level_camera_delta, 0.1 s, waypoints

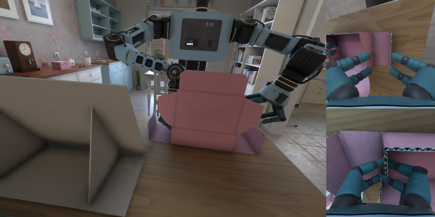R 51 299 516, -3 98 -21, 99 0 -12, 0, tips 18 3 124, 19 15 119, -19 7 117, -19 -7 116. L 345 221 481, -33 93 15, 92 35 -20, 36, tips 19 26 111, 19 -27 111, -19 -26 111, -19 26 111. Base. Camera 323, 2 38 92, 100 -5 0

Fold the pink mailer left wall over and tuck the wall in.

R500502499501500499500t500518485i500485493m500491495r500508496 L547538476499504531499t500501500i500499500m500500500r500500500 B501500500
